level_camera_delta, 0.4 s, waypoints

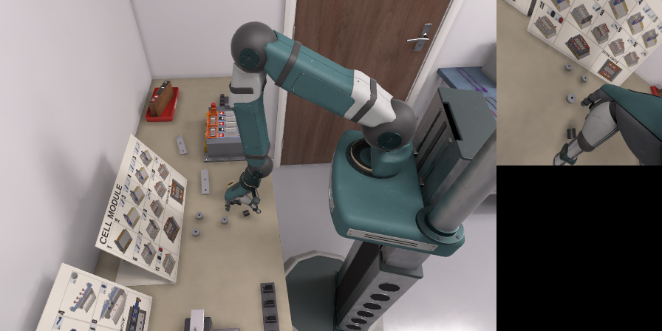R -31 882 594, 25 97 -7, -93 26 25, 71, tips 15 -12 123, 15 104 124, 6 44 74. Base. Camera 936, -1 74 67, 100 1 0

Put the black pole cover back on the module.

R505508506494525515472t500520494i500481493m500500500 B500500500
